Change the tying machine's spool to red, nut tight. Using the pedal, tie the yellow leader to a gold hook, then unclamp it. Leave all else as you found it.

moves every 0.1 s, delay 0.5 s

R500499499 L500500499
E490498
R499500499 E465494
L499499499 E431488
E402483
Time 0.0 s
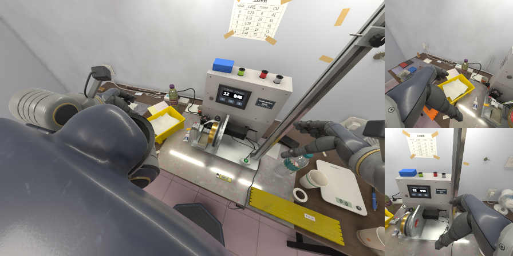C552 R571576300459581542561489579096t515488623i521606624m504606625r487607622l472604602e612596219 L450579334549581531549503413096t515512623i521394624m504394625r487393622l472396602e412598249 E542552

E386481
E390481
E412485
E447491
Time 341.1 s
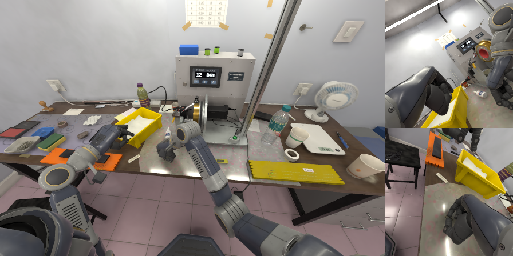C542 R470629335497599487417505555000t517537606i519555608m507544569r490541561l478540555e533620278 L437595341532564570473577442000t521456580i517452624m506456574r490459566l478461560e437635243 E506543

R507478500500512501500
R509471502501516501500
R512469507501518500500i500497498
R513470511500518500500
R514472514500518500500
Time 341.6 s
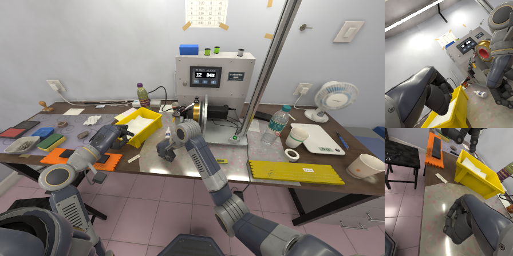C542 R470628335497599486418505556000t517537606i519555608m507544569r490541561l478540555e532619278 L437595341532564570473577442000t521456580i517452624m506456574r490459566l478461560e437635243 E506543

R515472516501518500500
R514472517501518500500
R513472517501518500500
R512473518501518500500
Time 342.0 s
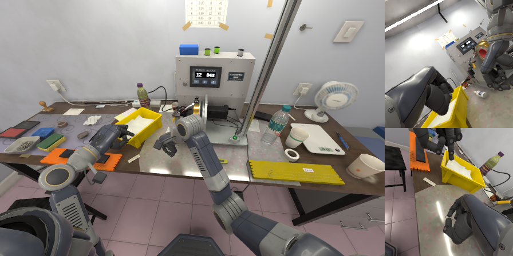C542 R473617337493599488432504573000t517537606i519555608m507544569r490541561l478540555e531617280 L437595341532564570473577442000t521456580i517452624m506456574r490459566l478461560e437635243 E506543

R510474519501518500500
R508476521501517500500
R507478524501515500500
R506486528501511500500
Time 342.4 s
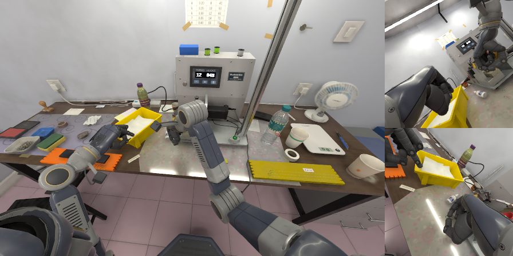C542 R479605344490599491455503589000t517537606i519555608m507544569r490541561l478540555e528611286 L437595341532564570473577442000t521456580i517452624m506456574r490459566l478461560e437635243 E506543

R505494529501506500500
R504498524
R502500516
R502501511
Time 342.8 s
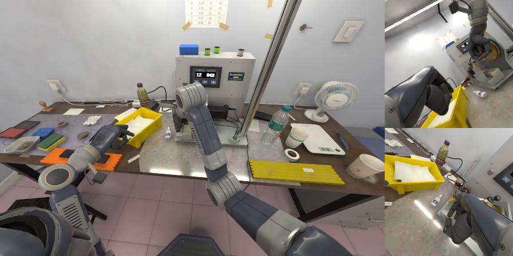C542 R483593353488599495481502598000t517537606i519555608m507544569r490541561l478540555e525602292 L437595341532564570473577442000t521456580i517452624m506456574r490459566l478461560e437635243 E506543

R502500510501500501500
R501502509
R501504506
R501502503
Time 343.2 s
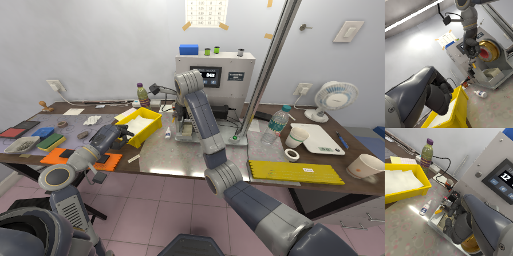C542 R485590366487599497492502600000t517536606i519554608m507544569r490541561l478540555e525595297 L437595341532564570473577442000t521456580i517452624m506456574r490459566l478461560e437635243 E506543

hold
hold
hold
R500501499
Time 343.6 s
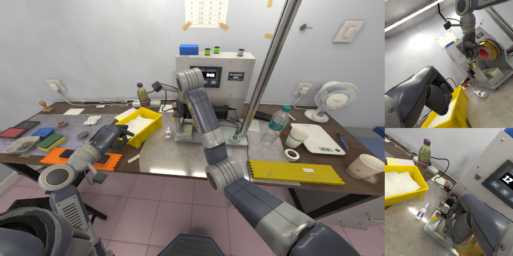C542 R485591371487599497492502600000t517536606i519554608m507544569r490541561l478540555e525593298 L437595341532564570473577442000t521456580i517452624m506456574r490459566l478461560e437635243 E506543

R499501499
R499502499
R500502499
hold
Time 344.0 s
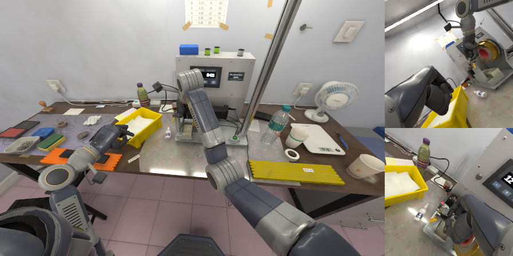C542 R485591372487599498492501600000t517536606i519554608m507544569r490541561l478540555e525593298 L437595341532564570473577442000t521456580i517452624m506456574r490459566l478461560e438635243 E506543

hold
hold
hold
hold
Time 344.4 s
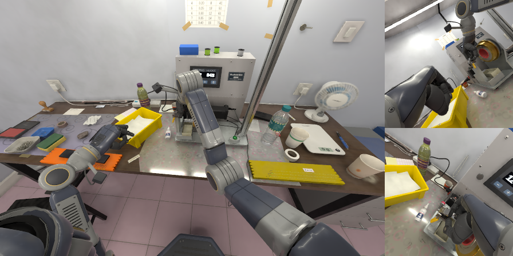C542 R485592372487599498492501600000t517536606i519554608m507544569r490541561l478540555e525593298 L437595341532564570473577442000t521456580i517452624m506456574r490459566l478461560e438635243 E506543

R501501499
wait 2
Rt500501500i500499500
Rt500500501i500499500
Rt500498500i500502500
Rt500497500i500503500
Rt500496500i499504500
hold
Rt500497501i499503501
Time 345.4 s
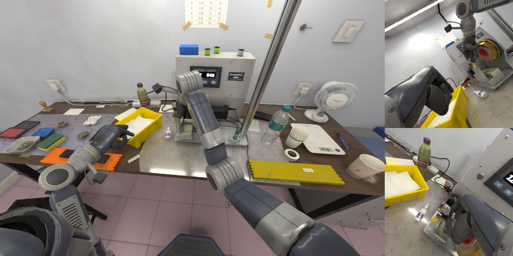C542 R485592372486599498492501600000t517536606i519554607m507544569r490541561l478540555e525593298 L437595341532564570473577442000t521456580i517452624m506456574r490459566l478461560e438635243 E506543

hold
R501500499i499503501
hold
Rt500498500
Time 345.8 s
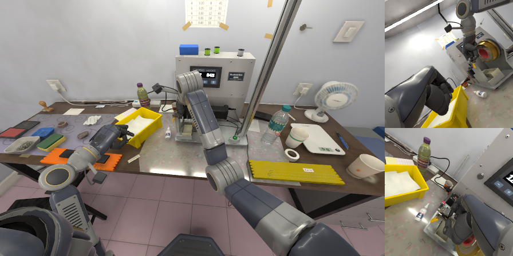C542 R485592372487599498492501600001t517534606i519556607m507544569r490541561l478540555e525593298 L437595341532564570473577442000t521456580i517452624m506456574r490459566l478461560e437635243 E506543

Rt500501500
Rt500502500
Ri499502502
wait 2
R501497499
R502493499
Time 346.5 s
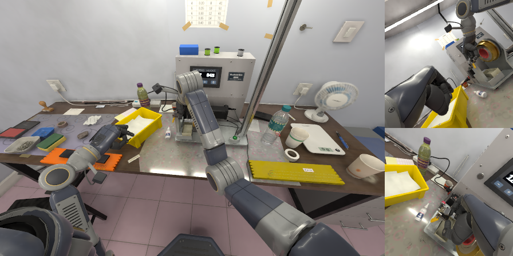C542 R485592372487599498492501600005t517532607i518559607m507544569r490541561l478540555e525593298 L437595341532564570473577442000t521456580i517452624m506456574r490459566l478461560e437635243 E506543

R503491499
R504490498i500500499m500500503r500500502l500500502
R505485496m499500504r500499503l501499503
R505480491m499500504
R503483478r500500502l500499502
R501488465m500500502r500500502
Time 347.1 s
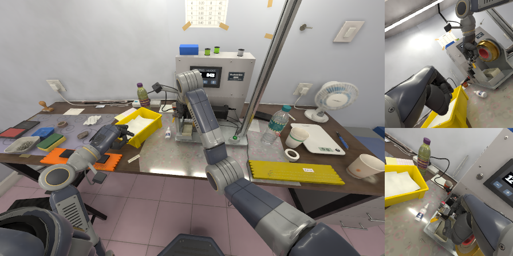C542 R485591372487599498492501600004t517533607i518560609m507544569r490541561l478540555e525593298 L437595341532564570473577442000t521456580i517452624m506456574r490459566l478461560e437635243 E506543

R500493458l500500501
R500497455
R506501456502500499500
R514504458505500499500e498526481
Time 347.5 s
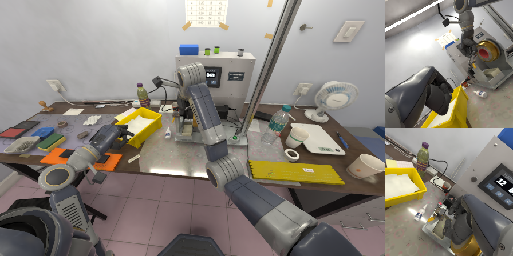C542 R487585370486599498492501600004t517533607i518561608m506543572r490540564l479540558e525590299 L437595341532564570473577442000t521456580i517452624m506456574r490459566l478461560e437635243 E506543

R522507462508500499500l500500501e493531473
R530509467511501498500e499533471
R535511472512501498500e513534475
R538512476513501498500 L503499499
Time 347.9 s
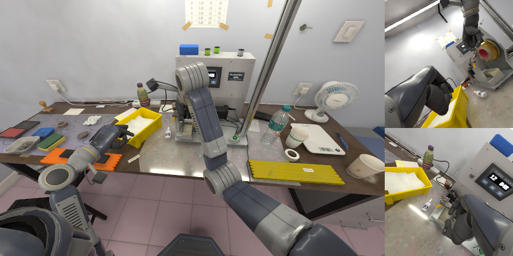C542 R487582353486599498492501600004t517533607i518561608m506543574r490540565l479539559e523596295 L437595341532564570473577442000t521456580i517452624m506456574r490459566l478461560e437635243 E506543

R539514480513501498500 L516500501
R539515484514501498500 L531501504
R540517489514501498500 L542502505
R541519494514501498500 L548502505
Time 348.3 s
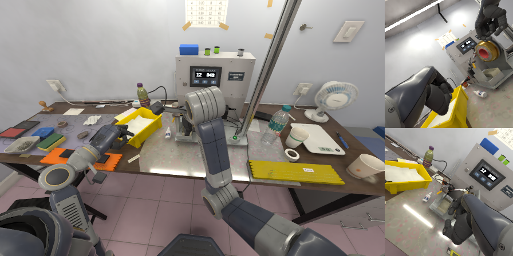C542 R496584338488599511492488599004t517533607i518561608m506543574r490540566l478539560e523609285 L437595341532564570473577442000t521456580i517452624m506456574r490459566l478461560e437635243 E506543

R540520499514500498500 L549502505
R538520502514500499500 L549502506
R536520504513501499500 L549502506
R532518505512501499500 L545502508
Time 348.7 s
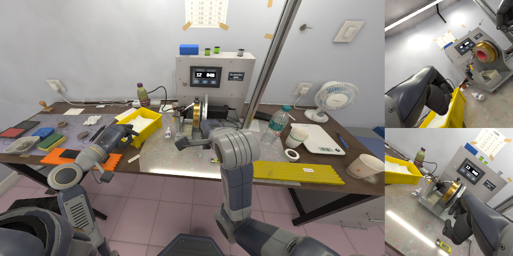C542 R513590330490594532493468594004t517533607i518561608m506543574r490540566l478539560e535624273 L444595342532564570473577441000t521456580i517452624m506456574r490459566l478461560e442636243 E506543

R526514504510501499500 L531499515
R518510502508501499500 L516496522
R508505501 L504494520
L500494513
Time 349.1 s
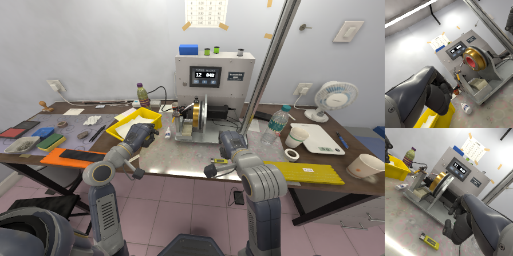C542 R530599331492586551493449586004t517533607i518561608m506543574r490540566l478539560e551635247 L465596346532564570473576441000t521456580i517452624m506456574r490459566l478461560e451636241 E506543

L499496506
hold
R500499499
hold
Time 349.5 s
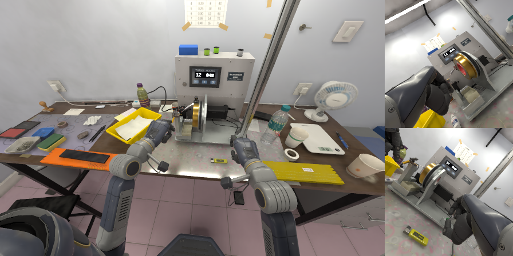C542 R541605333494577563493437577004t517533607i518561608m506543574r490540566l478539560e557635225 L479596353531565570473576441000t521456580i517452624m506456574r490459566l478461560e438635248 E506543

hold
hold
hold
hold
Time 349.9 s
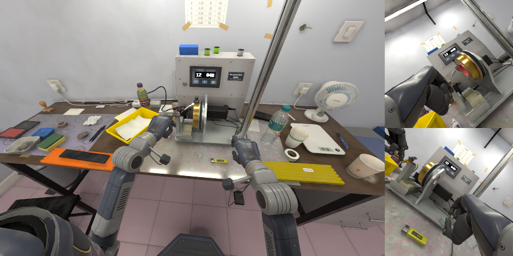C542 R542605333494577564493436577004t517533607i518561608m506543574r490540566l478539560e557635224 L479595356532564570473577442000t521456580i517452624m506456574r490459566l478461560e432634253 E506543

hold
L500500507
L501500514
R499500500 L501500515
L501500511
R500499499 L501499508
L500499507
L496500504
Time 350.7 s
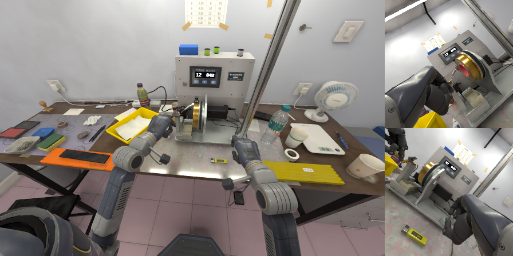C542 R542605333494577564493436577004t517533607i518561608m506543574r490540566l478539560e557635224 L479595359532564570473577442000t521456580i517452624m506456574r490459566l478461560e429633256 E506543

L493502501
L491502500
L489501500500500500500
L489499500
